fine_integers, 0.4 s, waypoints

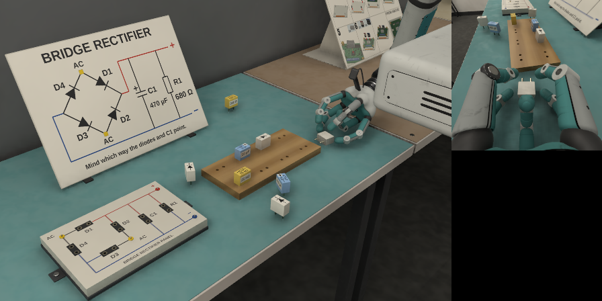R 482 -180 30, 15 87 -47, 52 -47 -71, 45, tips 0 -37 147, 35 -11 146, 20 28 146, 12 -17 93, -33 -11 147. Camera -124 735 632, 62 -58 -53, -67 -74 1
48166,-18050,2958,-20427,-4801,-4878,4535,0,-3657,14669,3459,-1117,14648,2024,2794,14648,1229,-1698,9305,-3276,-1062,14658

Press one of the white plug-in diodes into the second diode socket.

48153,-17781,2173,-20449,-4782,-4897,4522,0,-3693,14632,3499,-1141,14672,2028,2801,14643,1240,-1707,9302,-3285,-1058,14653
